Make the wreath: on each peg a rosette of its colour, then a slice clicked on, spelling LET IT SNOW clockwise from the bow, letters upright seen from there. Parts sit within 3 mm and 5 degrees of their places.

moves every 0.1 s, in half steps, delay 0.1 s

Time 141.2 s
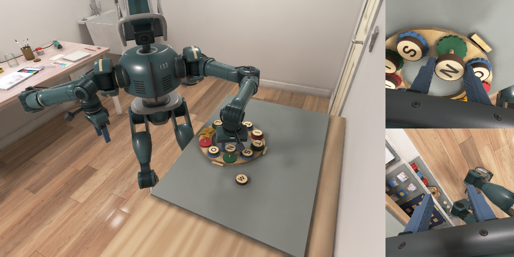C538 R402656436500600500429500570054e334620459 L527672430500597526400500501044e553624487

hold
hold
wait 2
L498512500
L496526499500502500500
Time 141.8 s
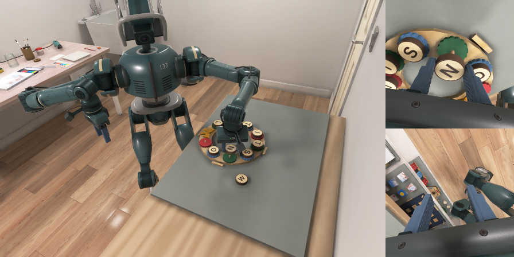C538 R402656436500600500429500570054e334620459 L527673430500597526400500501044e553625487

L496530499
L498526500
L500524500
L500524500
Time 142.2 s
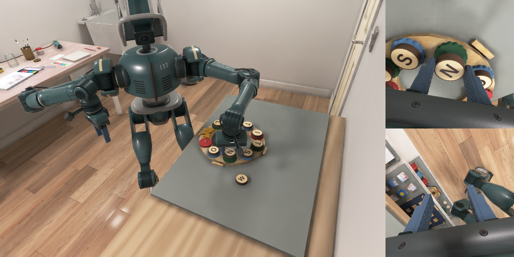C538 R402656436500600500429500570054e334620459 L527679430500597526400500502044e553627487

L500522502
L500518502
L500514502
L500512502
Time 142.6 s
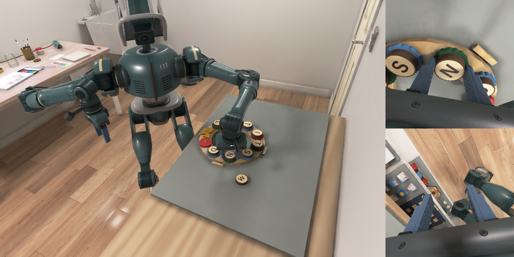C538 R402656436500600500429500570054e334620459 L527682430501597525400500502044e553628487

L500502502
L500494500
L500492500
hold
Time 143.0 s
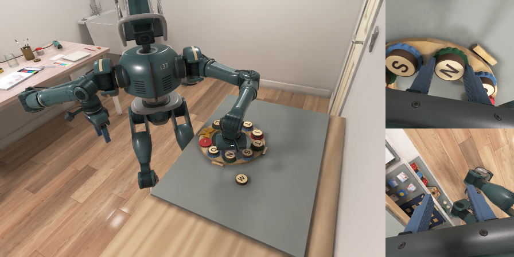C538 R402656436500600500429500570054e334621459 L527681430501597526400500502044e553628487

hold
hold
L500498500
L500502500500500500510
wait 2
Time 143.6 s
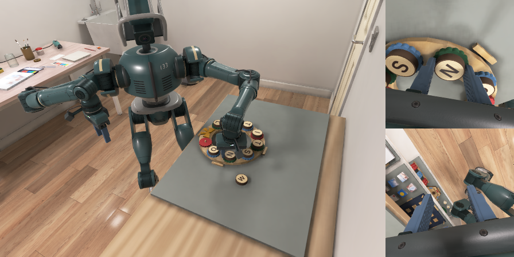C538 R402656436500600500429500570054e334620459 L527681430500597525400500502052e553628487

hold
L500498500
L500480500
L500462498
L504462486496496499500
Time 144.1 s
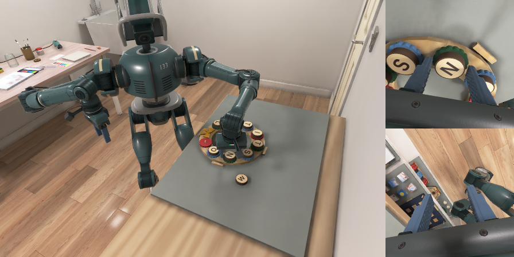C538 R402656436500600500429500570054e334620459 L527678430500597526400500502054e553626487

L508476469492492499503
L518490444484486500500
L525500421478480499500
L531508411474478496500
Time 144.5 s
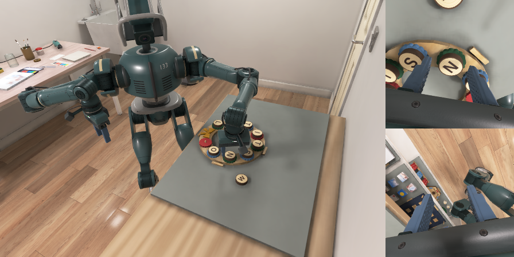C538 R402656436500600500429500570054e334620459 L530674421499598517400500494057e550625483

L528516413474480496500
L522522432480484497500
L514522456488490496500
L507516479494494497500
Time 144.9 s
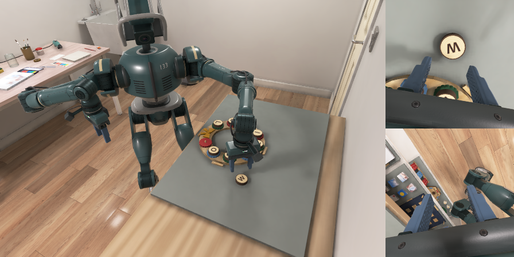C538 R402656436500600500429500570054e334620459 L535677405499600502402500480057e543627478

hold
L500500500498500500500
hold
hold
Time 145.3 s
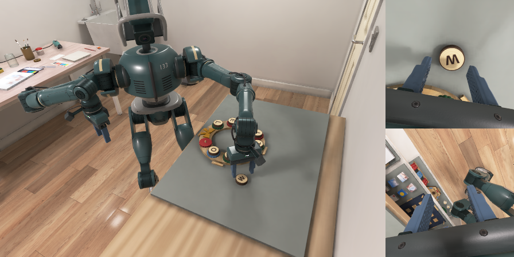C538 R402656436500600500429500570054e334620459 L535678403500600500402500479057e544627478

L499512496
L497524494
L497532495
L500530498
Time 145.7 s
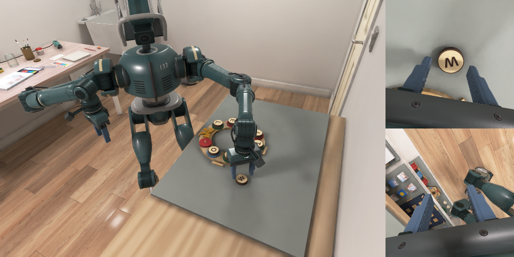C538 R402656436500600500429500570054e334620459 L535682402500600500402500479057e542629477

L500524500
L500516500
L500508500
hold
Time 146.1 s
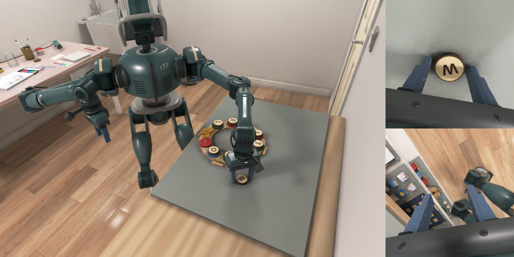C538 R402656436500600500429500570054e334620459 L535686402500600500402500479057e542631477

hold
L500500500500500500480
hold
hold
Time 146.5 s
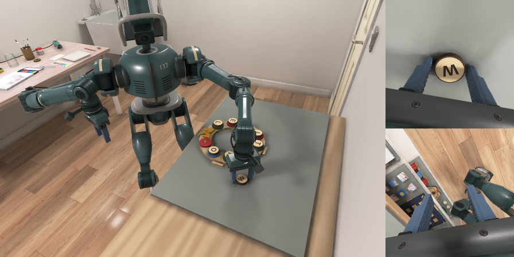C538 R402656436500600500429500570054e334620459 L535686402500600500402500479046e542631477

hold
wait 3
L500500500500500500490
hold
hold
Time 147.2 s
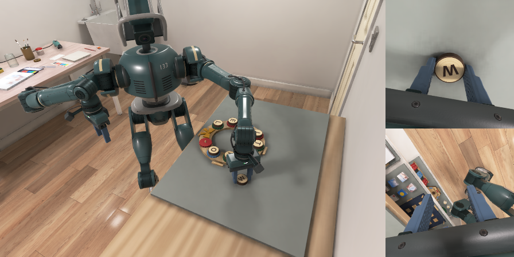C538 R402656436500600500429500570054e334620459 L535686402500600500402500479044e542631477

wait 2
L500478500
L498456502500498500500
L495444507500488500500
L492444513500472500500
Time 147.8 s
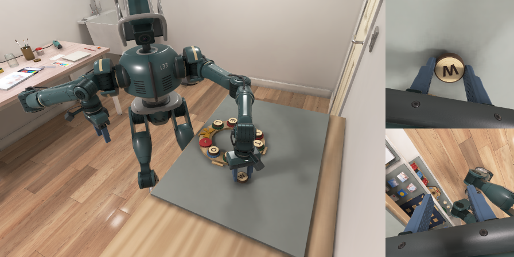C538 R402656436500600500429500570054e334620459 L534680402500600500403500477044e543627478

L484456526500448500500
L477472537500428500500
L474488543500416502500
L472496542498410502500e532492529
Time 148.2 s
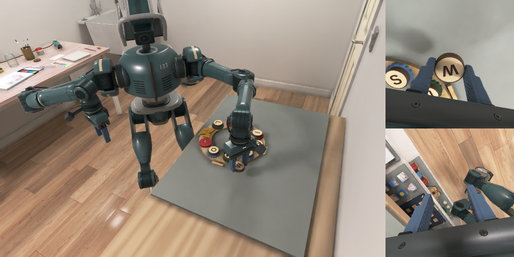C538 R402656436500600500429500570054e334620459 L531672409501600500421500439044e549624483

L472500544500408500500
L471500546500408500500
L471500546500408502500
L472500544500408502500
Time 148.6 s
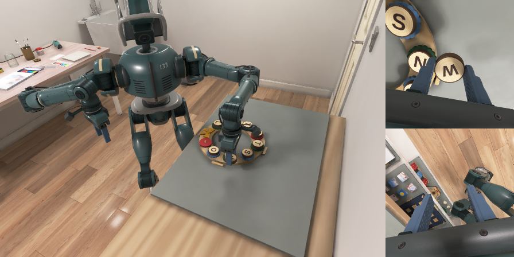C538 R402656436500600500429500570054e334620459 L525672419501600500477500403044e555624489

L472500544500408502500
L472500544500408502500
L472500544500408500500
L472500544500408500500e514494518
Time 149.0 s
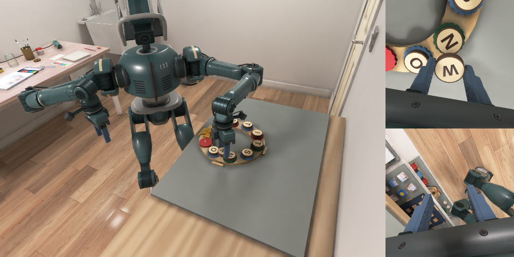C538 R402656436500600500429500570054e334620459 L518672429500600500544500410044e559624493

L472498544500408502500e513488520
L472498544500408502500e510492516
L471500546500408500500
L472498544500408500500
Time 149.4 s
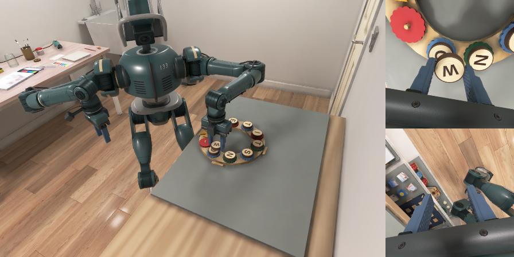C538 R402656436500600500429500570054e334621459 L512672439500600500591500458044e561622497

L472500544500408502500
L472500544500408502500
L472500544500412502500
L474500541500418502500e505490509
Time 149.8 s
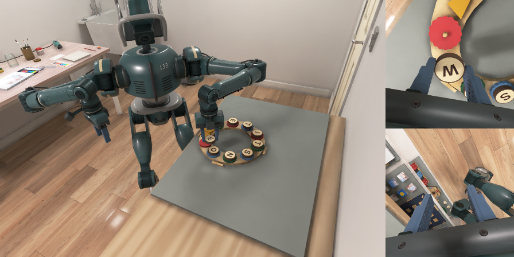C538 R402656436500600500429500570054e334621459 L506672449500600500597500524044e563622499

L482500530502438500500
L487500518502460500500
L493500509500480500500
hold
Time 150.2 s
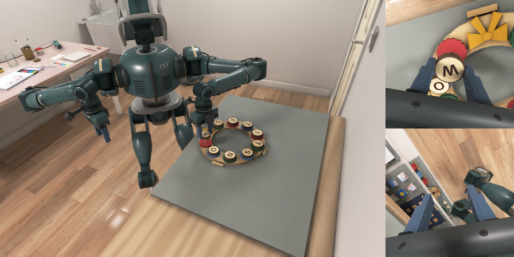C538 R402656436500600500429500570054e334620459 L503672455500600500580500560044e563621500

hold
hold
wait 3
L501514504
L503528508500502500500
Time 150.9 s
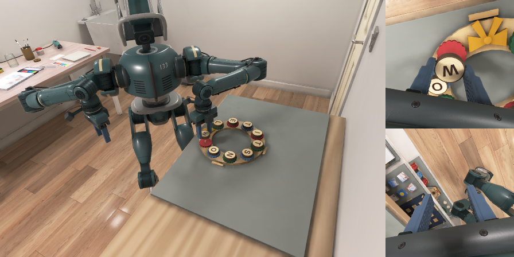C538 R402656436500600500429500570054e334620459 L503672455500600500579500561044e563621500

L503532506
L502528502
L502526500
L500524500
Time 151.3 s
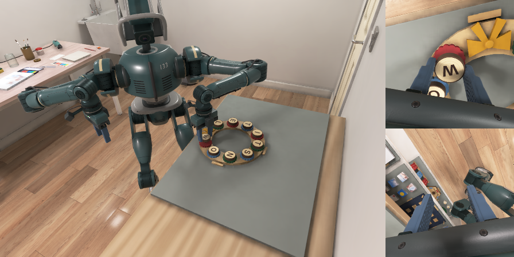C538 R402656436500600500429500570054e334620459 L503679456500600500580500561044e564624501

L500522500
L500526500
L500528500
hold
